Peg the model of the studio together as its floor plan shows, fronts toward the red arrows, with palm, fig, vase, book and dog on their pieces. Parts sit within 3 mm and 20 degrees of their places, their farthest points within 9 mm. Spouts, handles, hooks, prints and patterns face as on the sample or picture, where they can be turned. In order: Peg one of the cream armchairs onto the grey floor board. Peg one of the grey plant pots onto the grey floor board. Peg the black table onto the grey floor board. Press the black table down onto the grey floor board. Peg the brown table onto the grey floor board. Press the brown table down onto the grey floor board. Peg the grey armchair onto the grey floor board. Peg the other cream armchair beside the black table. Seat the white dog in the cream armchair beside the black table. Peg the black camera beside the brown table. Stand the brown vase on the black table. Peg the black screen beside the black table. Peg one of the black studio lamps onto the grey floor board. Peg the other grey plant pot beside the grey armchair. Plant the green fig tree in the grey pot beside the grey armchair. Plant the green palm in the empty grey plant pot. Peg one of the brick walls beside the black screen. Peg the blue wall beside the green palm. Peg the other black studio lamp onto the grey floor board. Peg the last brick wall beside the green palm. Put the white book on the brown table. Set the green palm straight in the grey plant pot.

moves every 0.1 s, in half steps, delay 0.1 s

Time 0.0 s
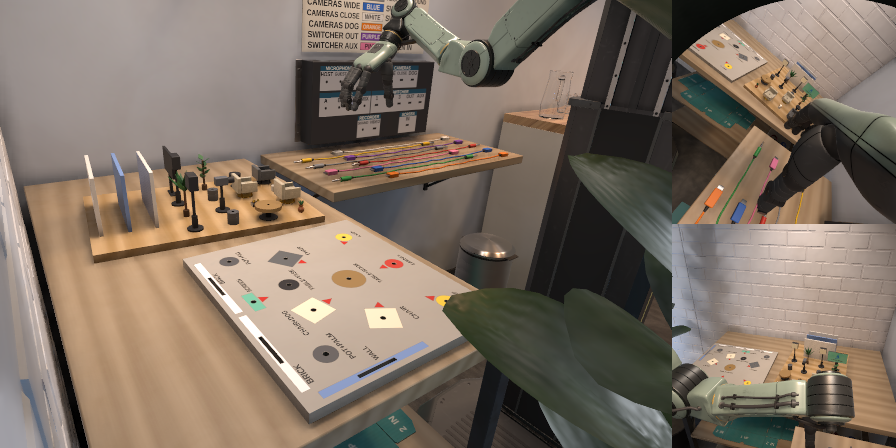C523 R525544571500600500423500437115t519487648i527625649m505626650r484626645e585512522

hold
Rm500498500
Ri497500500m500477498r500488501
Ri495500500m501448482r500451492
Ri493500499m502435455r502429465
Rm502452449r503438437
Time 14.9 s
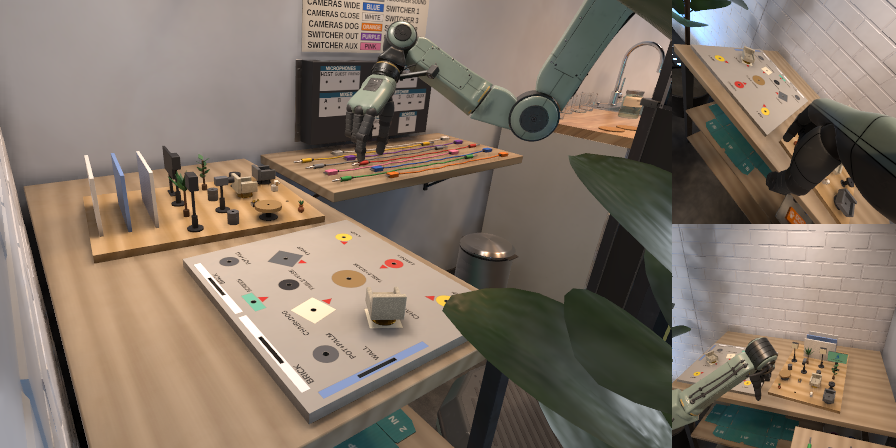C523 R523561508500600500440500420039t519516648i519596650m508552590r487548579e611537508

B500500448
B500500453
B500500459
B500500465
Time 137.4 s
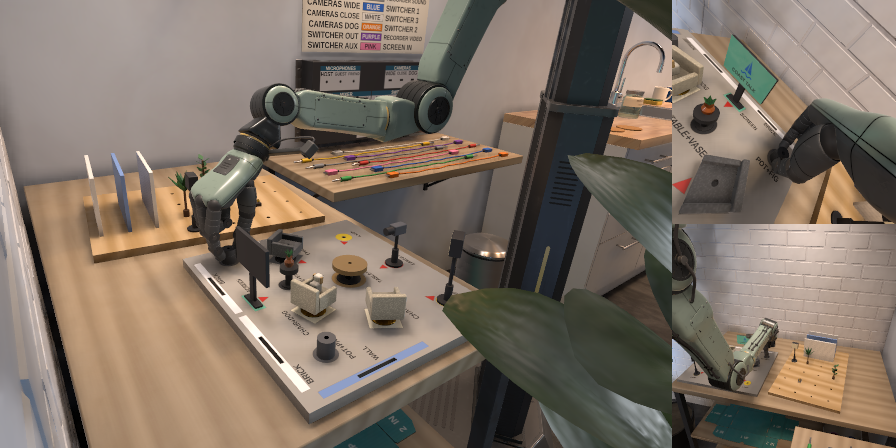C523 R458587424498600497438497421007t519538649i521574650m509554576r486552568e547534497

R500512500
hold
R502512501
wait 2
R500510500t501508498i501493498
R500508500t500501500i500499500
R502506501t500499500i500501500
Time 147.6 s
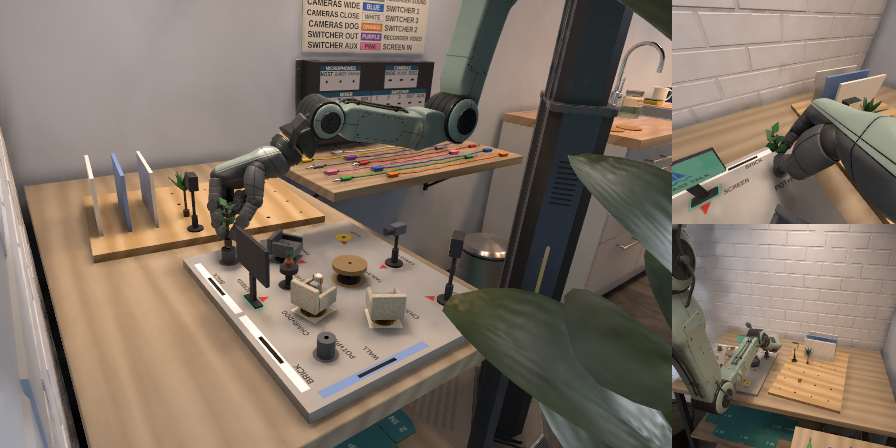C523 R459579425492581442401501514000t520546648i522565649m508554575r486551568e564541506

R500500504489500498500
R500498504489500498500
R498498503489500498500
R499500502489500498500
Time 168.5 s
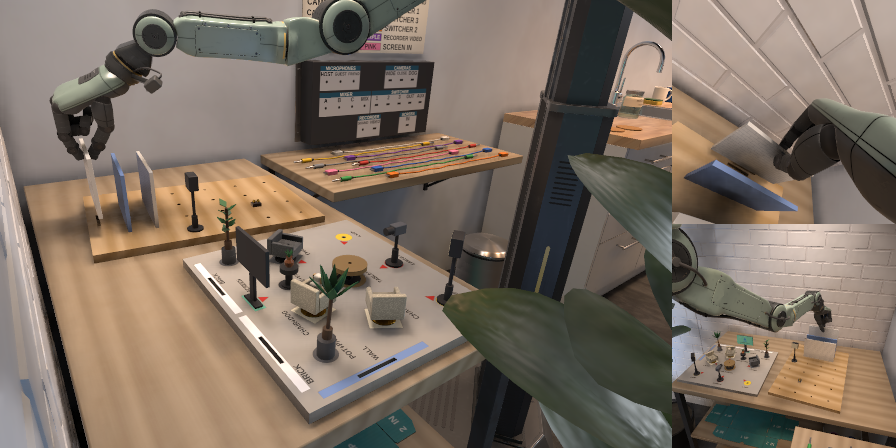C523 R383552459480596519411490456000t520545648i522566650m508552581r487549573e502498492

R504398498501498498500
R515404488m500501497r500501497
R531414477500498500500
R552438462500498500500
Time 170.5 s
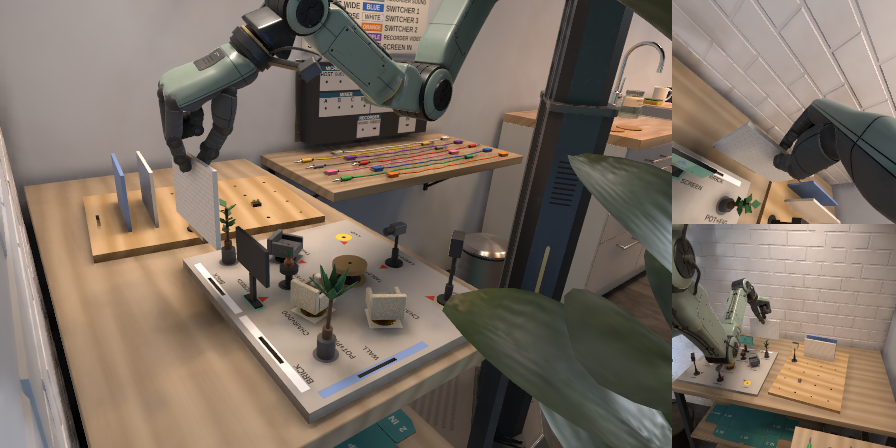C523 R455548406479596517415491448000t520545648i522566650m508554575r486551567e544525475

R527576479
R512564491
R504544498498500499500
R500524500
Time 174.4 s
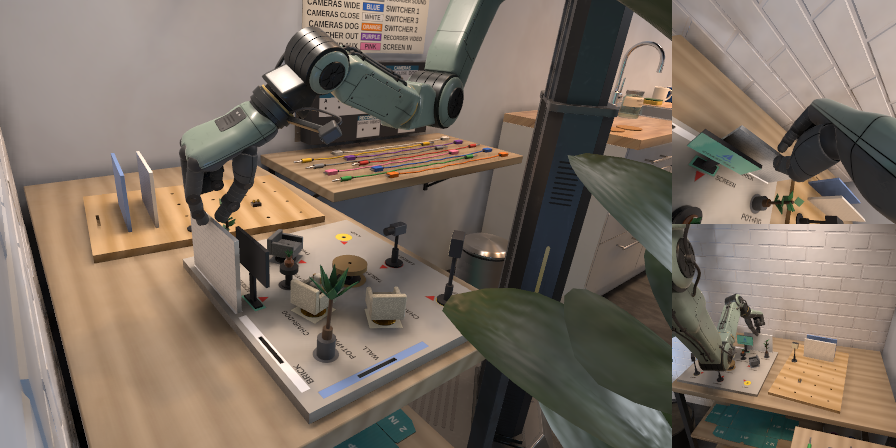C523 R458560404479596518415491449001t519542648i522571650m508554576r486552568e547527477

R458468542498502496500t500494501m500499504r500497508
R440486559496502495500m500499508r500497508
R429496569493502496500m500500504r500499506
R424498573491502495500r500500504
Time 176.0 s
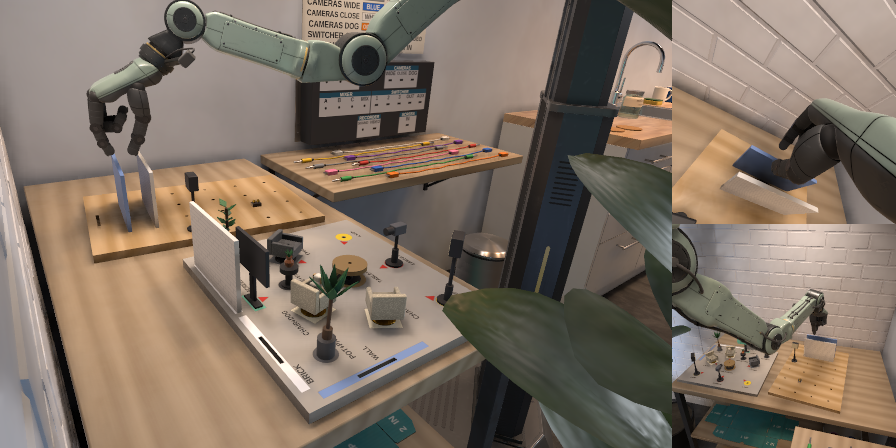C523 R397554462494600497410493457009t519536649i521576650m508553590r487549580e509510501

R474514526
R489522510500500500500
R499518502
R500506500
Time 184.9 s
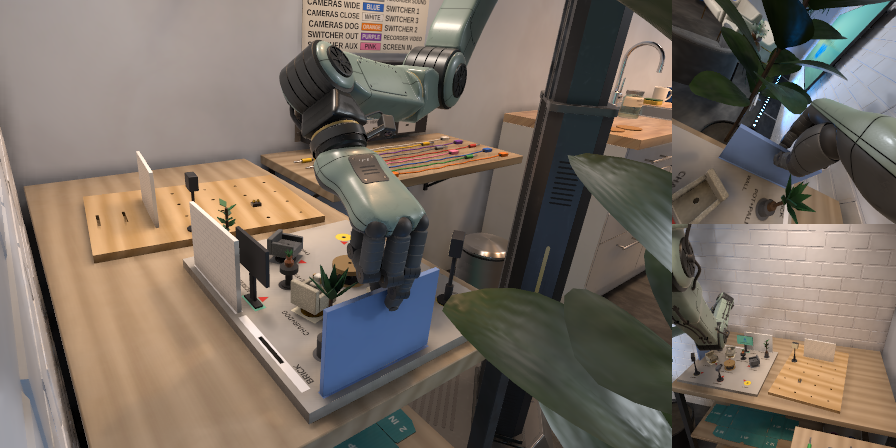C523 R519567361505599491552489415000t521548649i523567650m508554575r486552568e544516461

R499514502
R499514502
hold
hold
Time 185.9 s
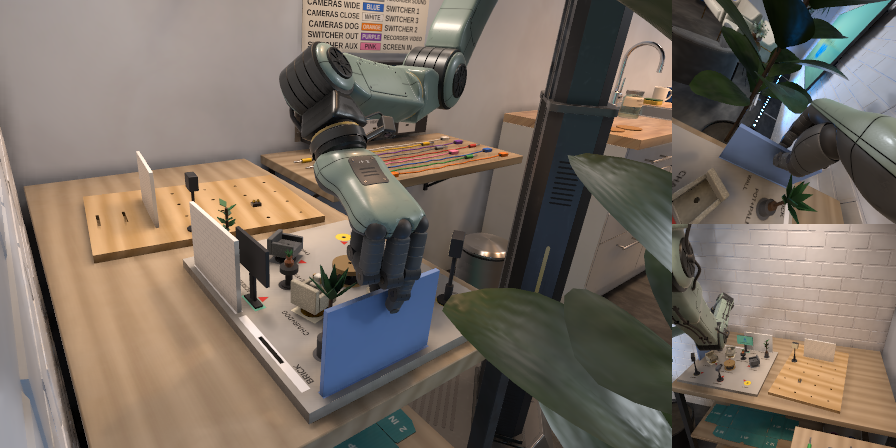C523 R519567362505599491552490415000t520546649i523569651m508554575r486552568e544516461

R502494501t500501500i500499500
R501476503t500498500i500502500
R498454503i500501500
R491440511t501494499i500505499m500500502r500499502
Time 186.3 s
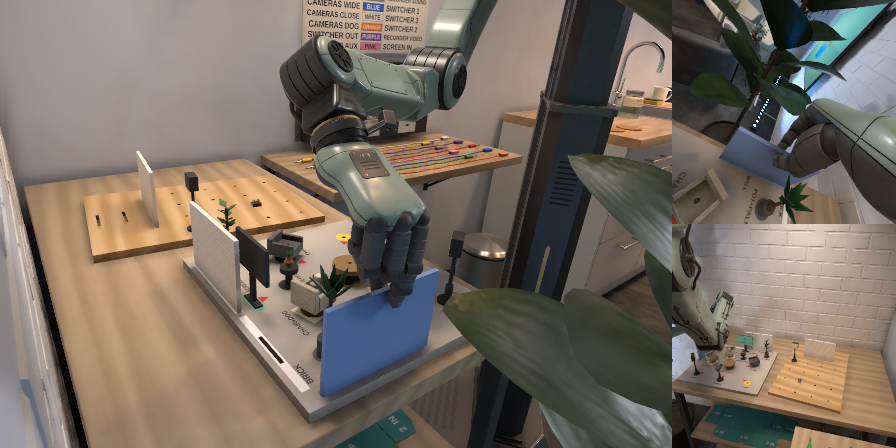C523 R519562362505599491552490415000t520544649i523571650m508554575r486552568e544516461

R481438523t500491500i499508500r500498506
R462456542501500503500t499489500i498510500m500499510r500497508
R446476561500502504500t499488500i497511500m500499510r500498508
R436494573498502503500t499488500i498511500m500498509r500499506
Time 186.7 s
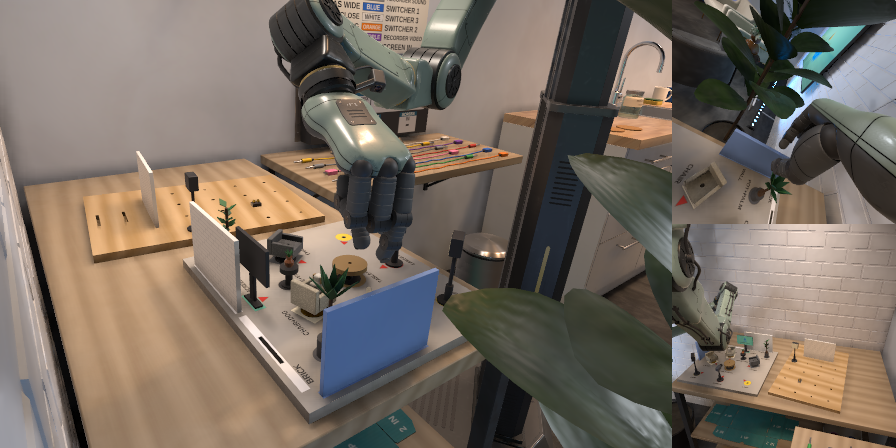C523 R511552370502599490551490415014t520533649i521581650m508553584r487549575e541518465

R433500578500500504500t500489500i499510500r500500504
R430502579500500504500t500493500i499505500m500500503
R430504579499500506500
R430502579500502507500
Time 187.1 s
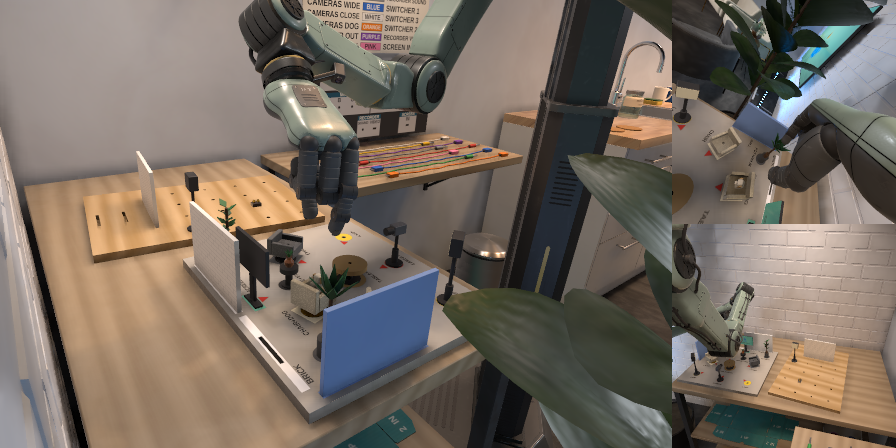C523 R496552388499599488551491415029t520523649i520590650m508552589r487549579e536521475

R432502580500502507500
R432502580499502506500
R430502579499502506500
R430502579499500509500
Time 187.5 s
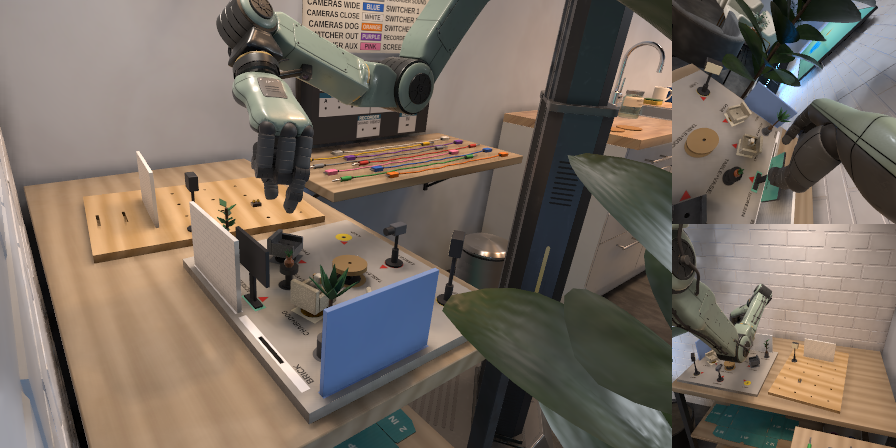C523 R480553405493599487550492414029t520523649i519590650m508552589r487549579e532522483

R430502579499500509500
R431502577500502507500
R431500577500502507500
R430502579500502507500
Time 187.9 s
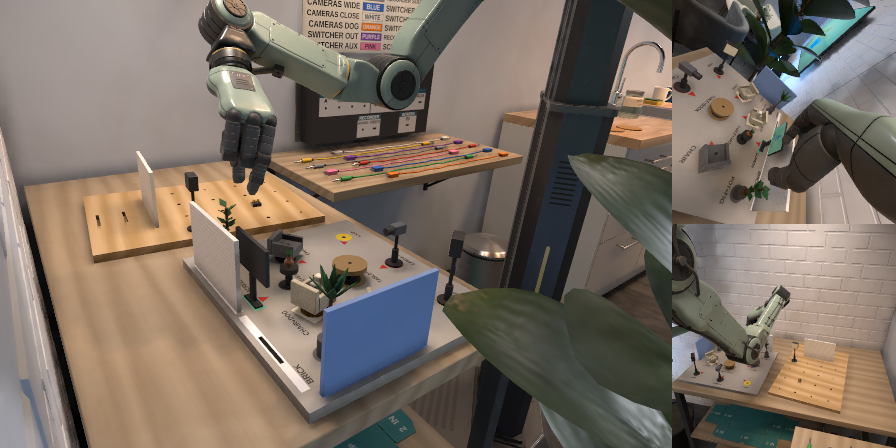C523 R464553422488598486550494414029t520523649i519590650m508552589r487549579e526521491

R430502579499502506500
R430502579499502506500
R433500578500502507500
R433502578500502507500
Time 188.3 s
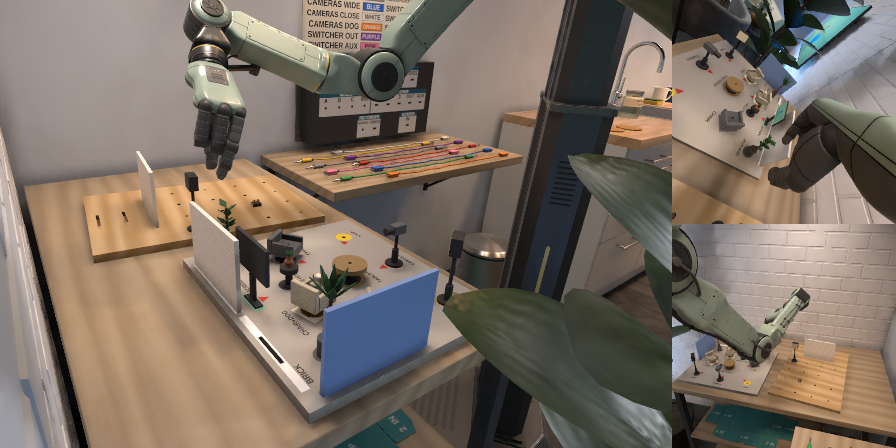C523 R449554440483597484549495413029t520523649i519590650m508552589r487549579e519518498

R433502574
R444502564500500504500
R456502548
R476514527
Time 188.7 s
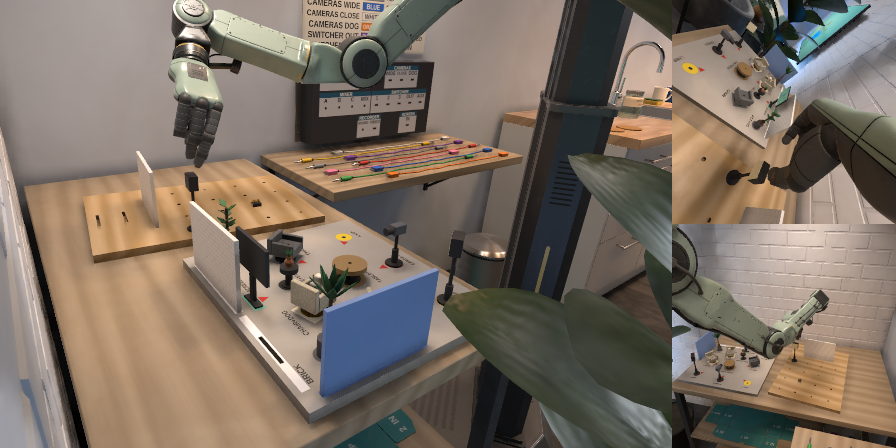C523 R436554454480597484549495413029t520523649i519590650m508552589r487549579e511513504

R491524511
R499518502
R500508500
hold
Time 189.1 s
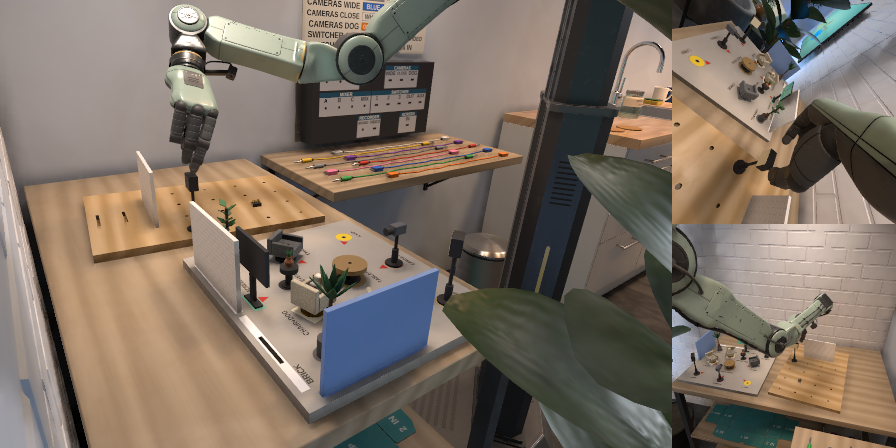C523 R435558455480597484549496413029t520523649i519590650m508552589r487549579e511512505

hold
hold
R500514500
R500528500499500502500t500502500i500498500
R502532501t500503500i500497500
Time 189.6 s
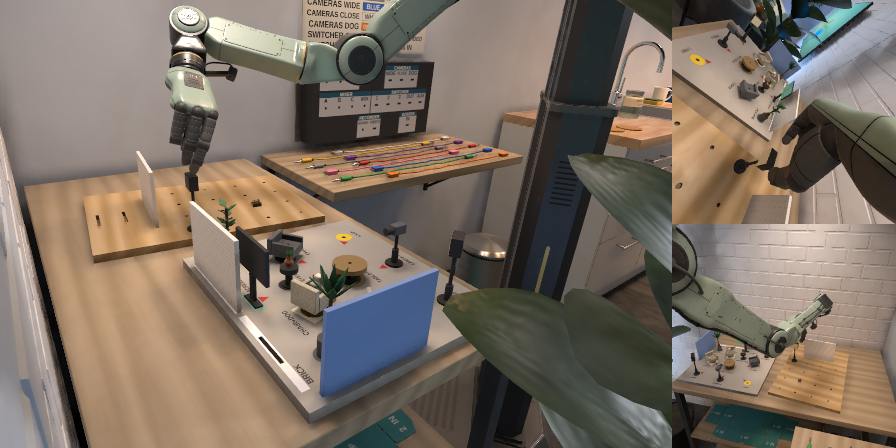C523 R435560455480597484549496413029t520523649i519590650m508552589r487549579e511513505

R501528503t500508499i501493499m500500498r500500498
R499522502t500502500i500497500m500500501r500500501
R500514500i500498500m500500501r500500501
R500506500t500505499i500494499m500500499r500500499
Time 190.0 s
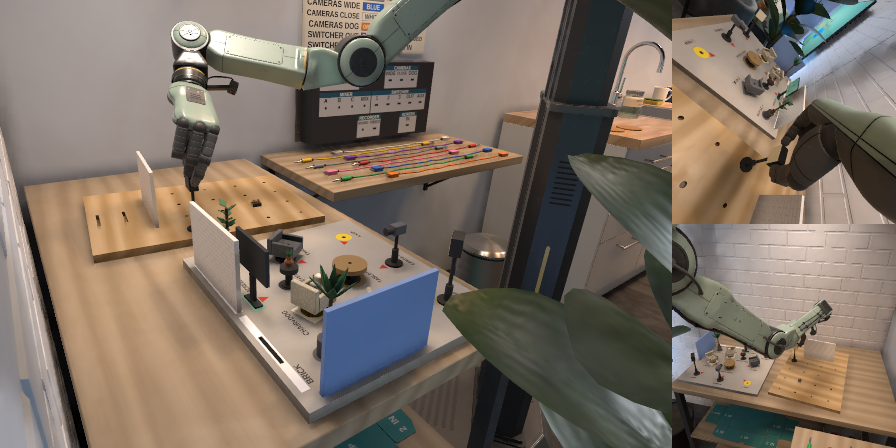C523 R435566455479596484549496413021t520528648i520585650m508552589r487549579e512513505

Rt500501500i500499500m500500501r500500501
Rt500504499i500495499m500500499r500500499
Rt500508499i501491499m500500497r500500497
Rt501513497i502486497m500500496
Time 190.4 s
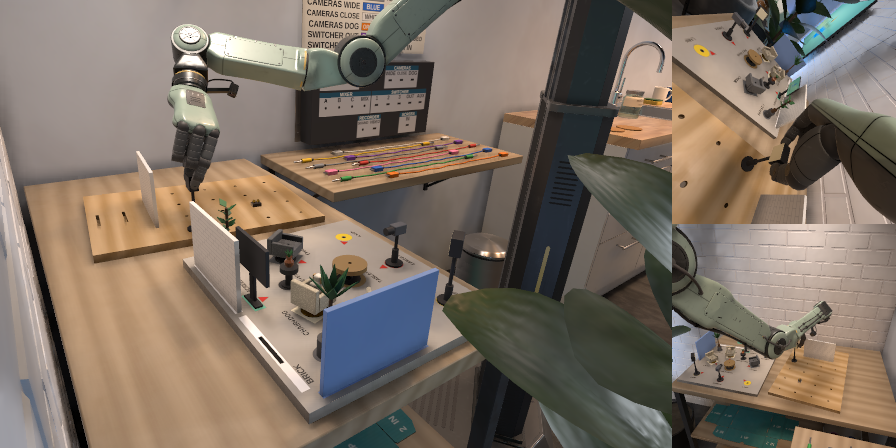C523 R435566455479596484549496413018t520530648i520582649m508552589r487549579e512513505

R502498501m500500496r500500496
R504484500500502500500t501514497i502487497m500500496r500500497
R510470499500506500500m500500496r500500497
R527476498500516500500m500500496r500501497
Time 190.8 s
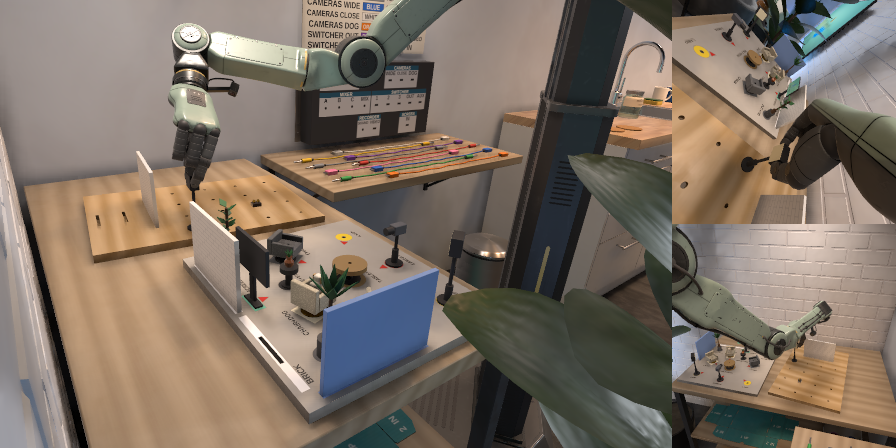C523 R435564455479596484548496412015t520532648i520580649m508552583r487549574e513515505

R546490498500524500500m500500496r500501497
R555498499500530500500
R553498498500534500500m500501497r500501497
R549498497500536500500
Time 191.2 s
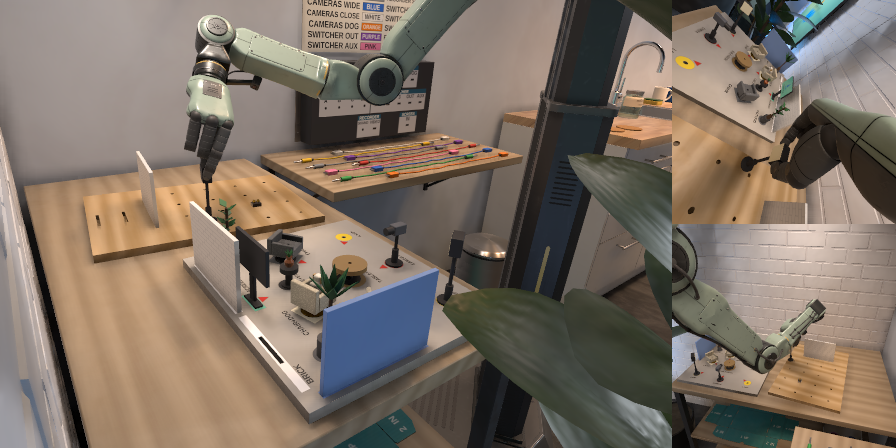C523 R445561455476596489530496405015t520532648i520580650m508552578r487550571e529527507

R546498498500536500500
R546498498498536499500m500501498r500501498
R544498497498536499500
R542500497500536500500
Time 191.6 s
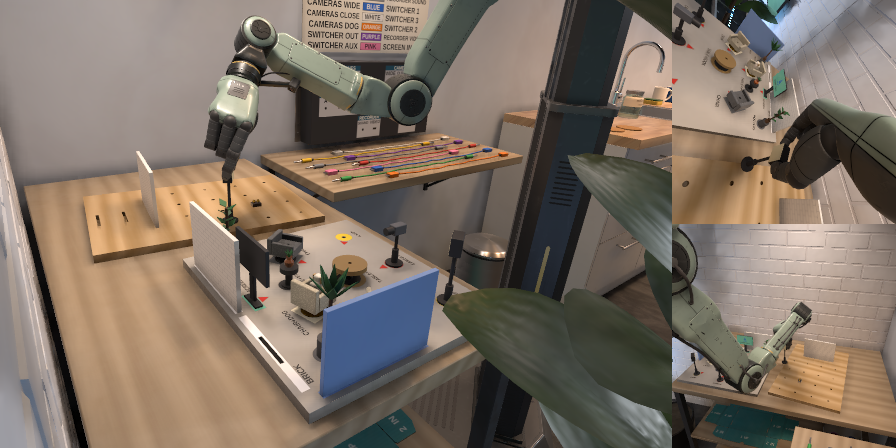C523 R455561455474596495502496400015t520532648i520580650m508554576r486551568e544535508

R540500496500536500500
R539498498500536500500
R539498498500534500500
R537498497500536500500
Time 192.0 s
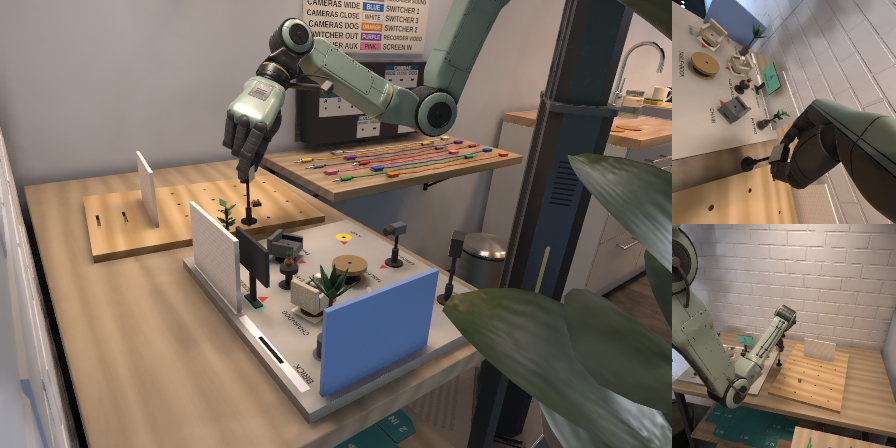C523 R464560455473596503475496403016t520532648i520580650m508554575r486551567e558540510

R536498499500536500500
R536498499500534500500
R537500497500536500500
R537500497501536498500
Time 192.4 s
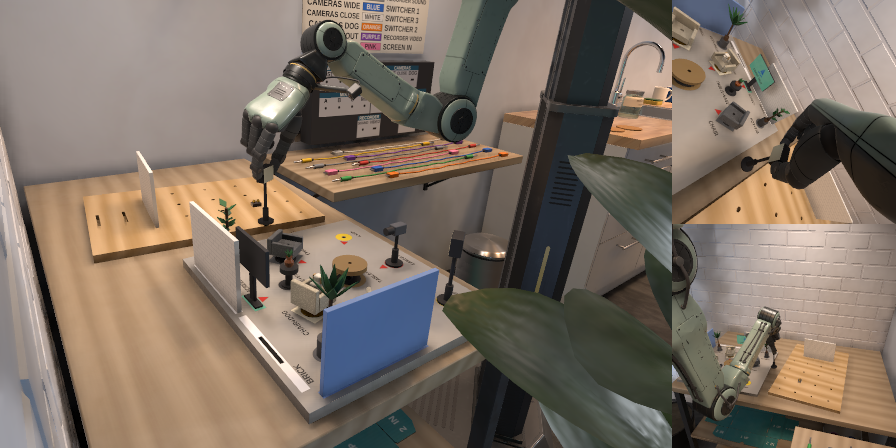C523 R472560455475596509450496414016t520532648i520580650m508554575r486551567e569542511

R537498497501536498500
R537498497500536500500
R536498499500536500500
R536498499500536500500
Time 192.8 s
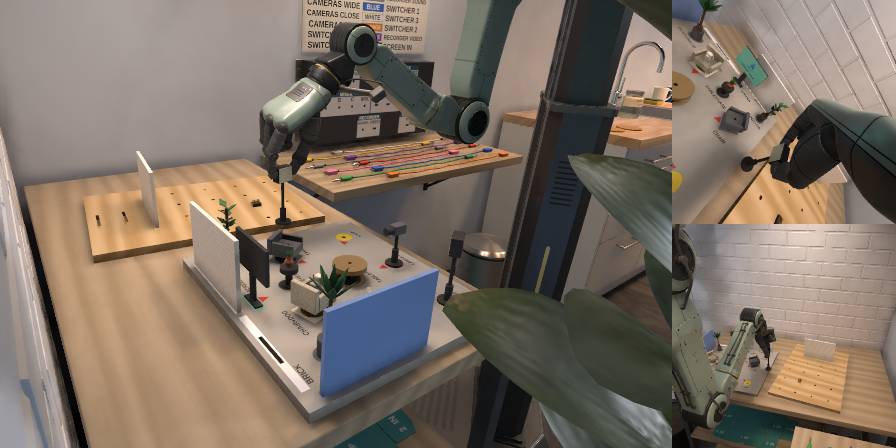C523 R480560455479597516428496431016t520532648i520580650m508554575r486551567e575542513

R539498498500534500500
R539498498500534500500
R540498499501536498500
R542498497501536498500
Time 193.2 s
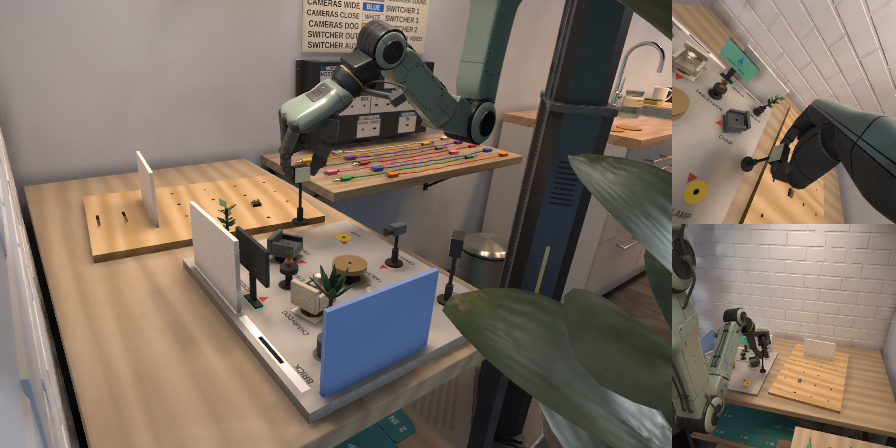C523 R489559455484597520412495453016t520532648i520580650m508554575r486551567e578543514

R542498497500536500500
R545498500502536501500
R549498500501536498500
R550498498501534498500
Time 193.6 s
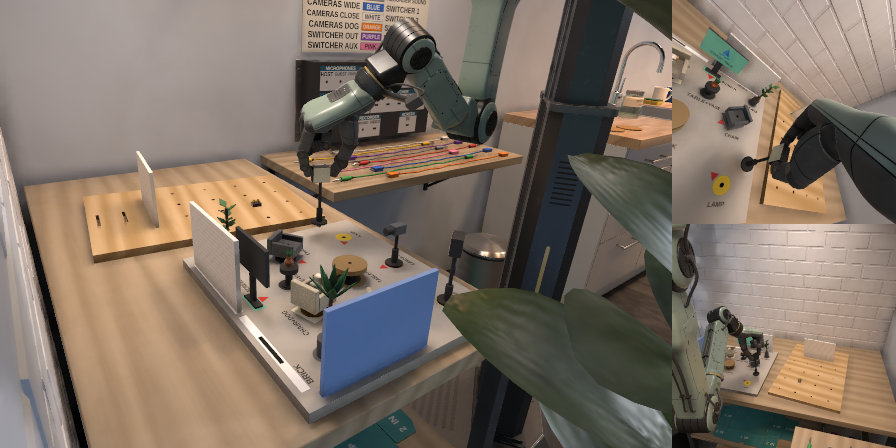C523 R499559455490597524402495479016t520532648i520580650m508554575r486551567e579543513

R552500497501532498500
R537512497501522498500
R517524499502510497500
R504522500
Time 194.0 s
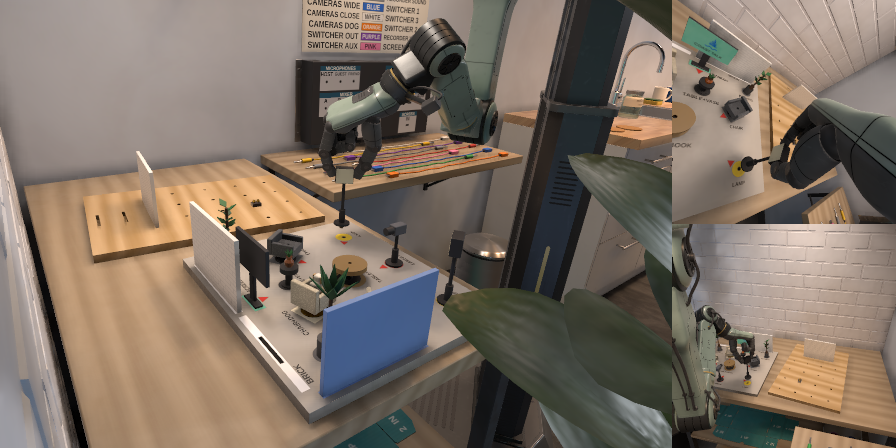C523 R508560454495597526400495499016t520532648i520580650m508554575r486551567e579543512

R502510501
hold
R500500500t502513497
hold
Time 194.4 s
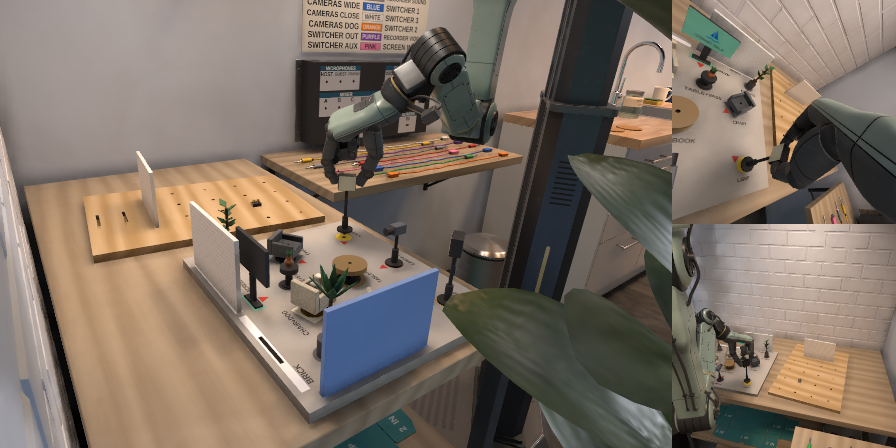C523 R509562455496596526400496499016t520532648i520580650m508554575r486551567e579543513

hold
R500500500
R501504498499500502500
R503508499501500503500
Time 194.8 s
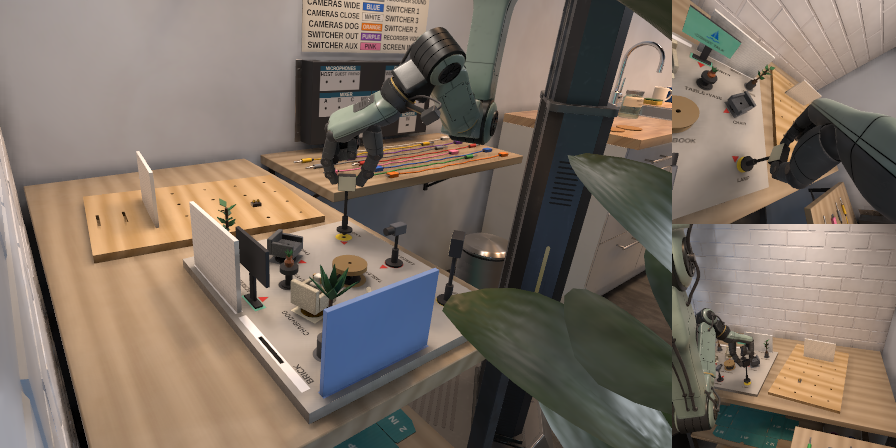C523 R508563454495597526400496499016t520532648i520580650m508554575r486551567e579543513

R502510501501498503500
R500510500
R500512500
R500512500
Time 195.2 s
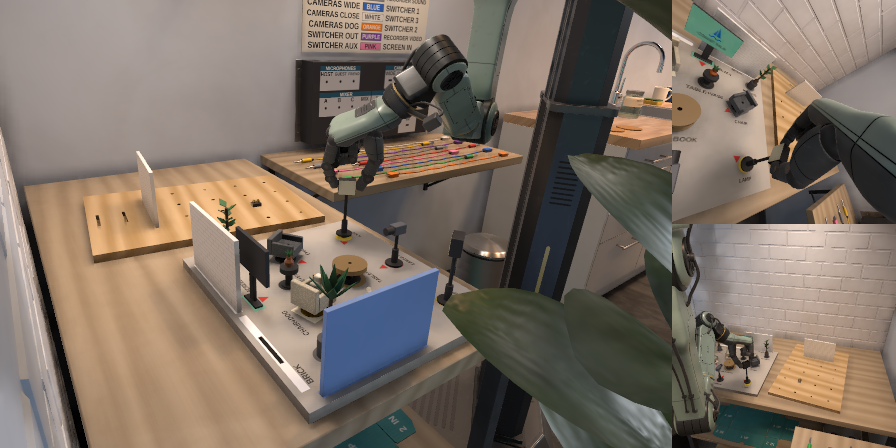C523 R509565455494596526400494498016t520532648i520580650m508554575r486551567e580543514

R500512500
R500510500
R500510500
hold
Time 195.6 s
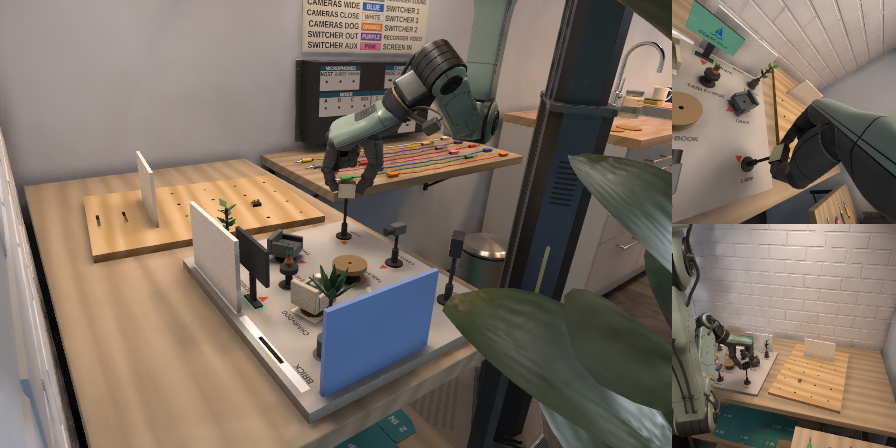C523 R509566454494596526400494498015t520532648i520580650m508554575r486551567e580543515

R500508500
R500510500
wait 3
R499508502t502507499i501492498
R499504502t500501500i500499500
R500502500t500499500i500501500
R500500500
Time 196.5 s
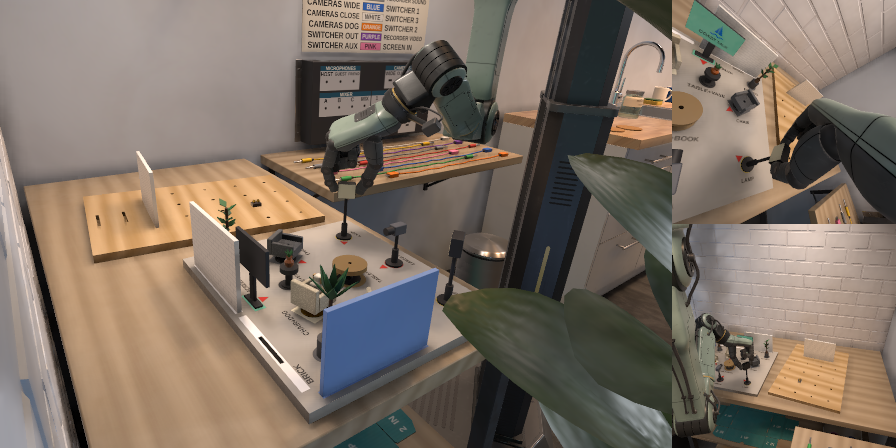C523 R509566454494596526400494498017t519531648i520581650m508554575r486551567e580543515

Rt500499500i500501500
R502494501i500501500
R502476501t500496500i499504500
R497456501t500494500i499507500m500499506r500498505
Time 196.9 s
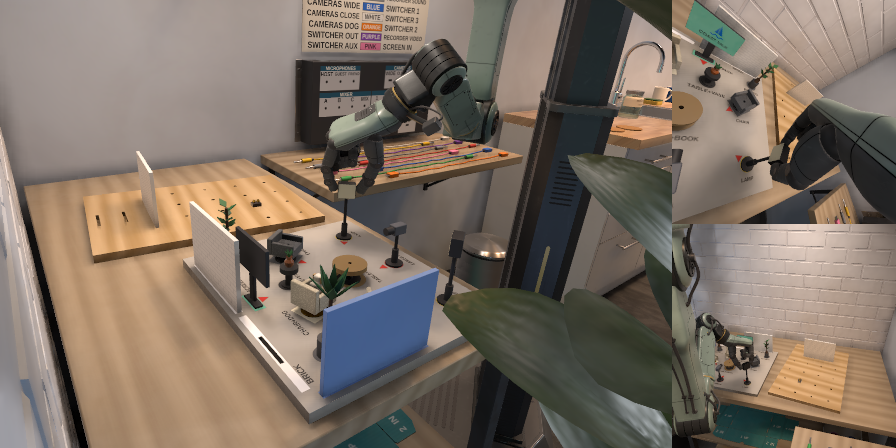C523 R509564455494596526400494498020t519530648i520583650m508554575r486551567e580543514

R485448502m500498509r500499506
R465452507498498499500t500501501i500498500m499499513r500497512
R439470511497494501500t500505500i501493500
R415488516494492501500t500506500i501489500r500499506
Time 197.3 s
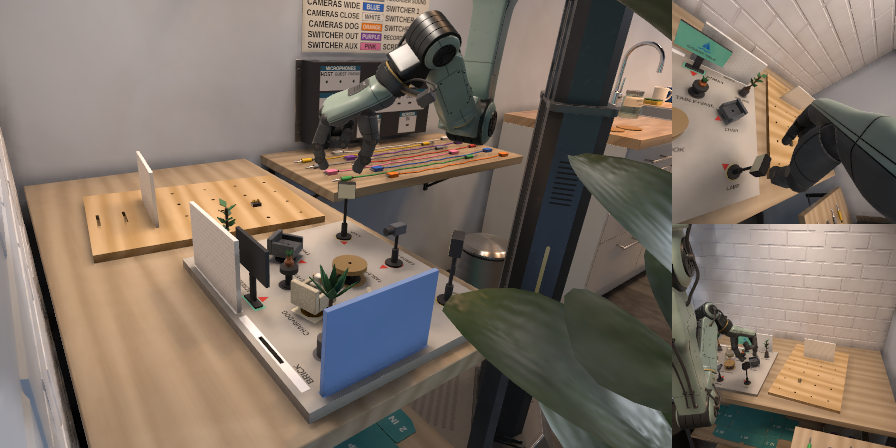C523 R501555456494597525400494496022t519527649i520585650m508552588r487548578e576542509

R401498519493490500500t500505500i500495500
R396500520493488500500i500495500
R393498521492486502500t500503500i500497500
R393498521492486502500t500503500
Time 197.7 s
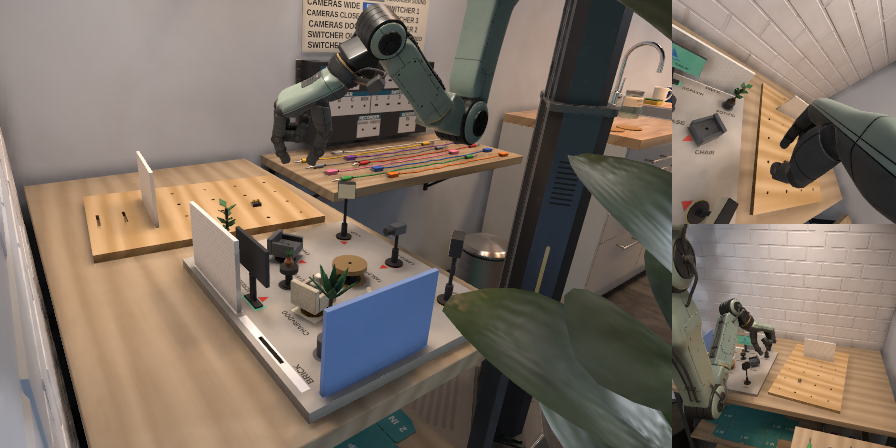C523 R479554460493598519401495488014t519532649i520578650m508552589r487548580e569541506

R393498521490484501500t500501500i500499500
R392500523490484501500t501504499i501496499r500500499
R392500523490484501500t500501500i500499500r500500499
R393500521490484501500i500499500
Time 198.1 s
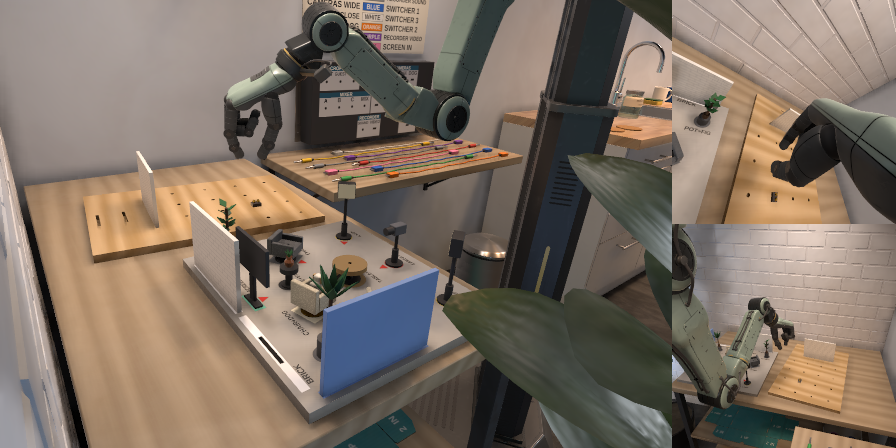C523 R455554464492599511403495476009t520535648i521575650m508552589r487548579e555538504

R393498521490486501500t500505499i500495499m500500499r500500499
R393498521490486501500t500500501i499500500m500500501r500500501
R391498520490486501500t500501500i500498500r500500501
R391500520491486499500i500503501m500500501
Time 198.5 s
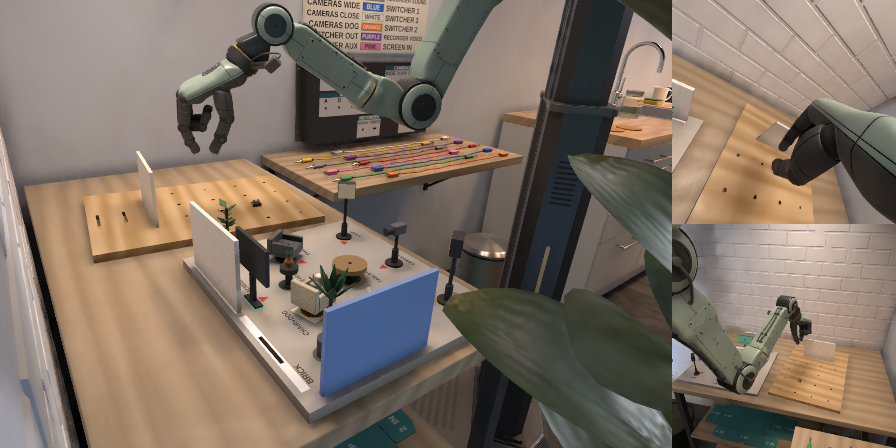C523 R432554468492600504406494466008t520536649i521574650m508552590r487548580e538532504

R393500521491488499500i500502500
R399500520493490500500
R412500516494492501500
R432502512496494500500
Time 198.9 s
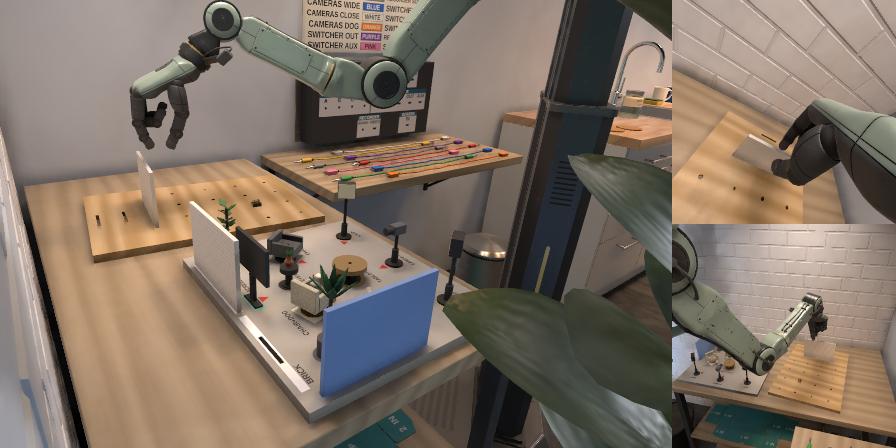C523 R410553472494600498409494459008t520537648i521576650m508552590r487548580e520521506

R461514506497496501500
R485524502
R496522500
hold
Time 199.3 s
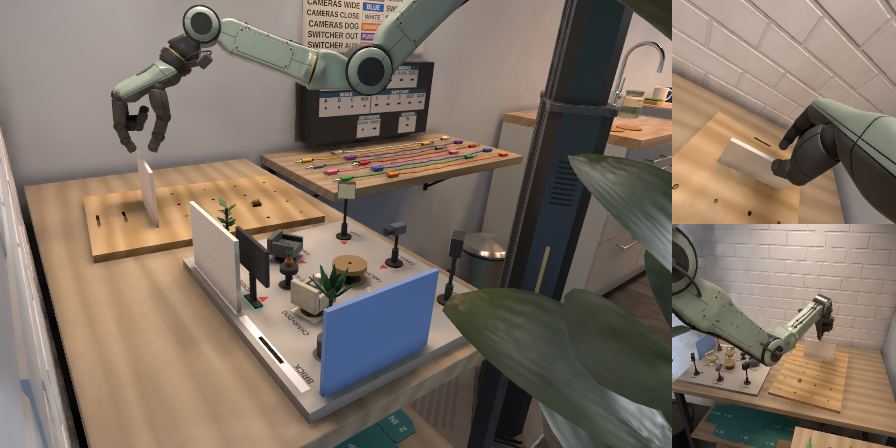C523 R404557473494600497410493457009t520537648i521576650m508552590r487548580e516518507

hold
R503502499
hold
hold
